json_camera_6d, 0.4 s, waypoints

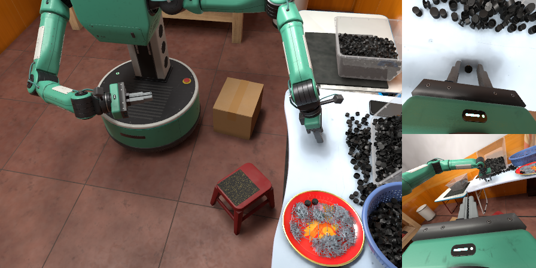R -173 -124 1043, 98 -15 12, 19 89 -42, 2. L 430 2 1138, 46 64 61, -24 75 -61, 40. Camera 920, -6 -63 -77
{"right": {"position": [-0.173, -0.124, 1.043], "rotation": [0.043, -0.434, -0.900, 0.188, 0.888, -0.419], "gripper": 0.002}, "left": {"position": [0.430, 0.002, 1.138], "rotation": [0.856, -0.137, -0.498, -0.236, 0.754, -0.613], "gripper": 0.040}}

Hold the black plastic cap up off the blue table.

{"right": {"position": [-0.173, -0.123, 1.043], "rotation": [0.043, -0.434, -0.900, 0.188, 0.888, -0.419], "gripper": 0.004}, "left": {"position": [0.430, 0.002, 1.138], "rotation": [0.856, -0.137, -0.498, -0.236, 0.753, -0.614], "gripper": 0.000}}
